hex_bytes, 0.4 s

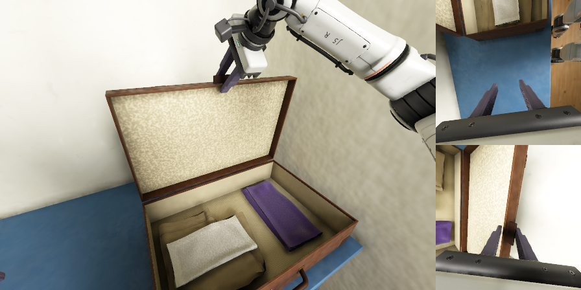R 14 85 536, -34 64 69, -29 -77 58, 37. L -343 323 93, -8 97 24, 50 25 -83, 60. Base. Head -24 30. Camera 596, 0 50 87, 100 0 0

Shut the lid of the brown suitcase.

7FB72070E800800800B6C800800800800800800887800800800800800
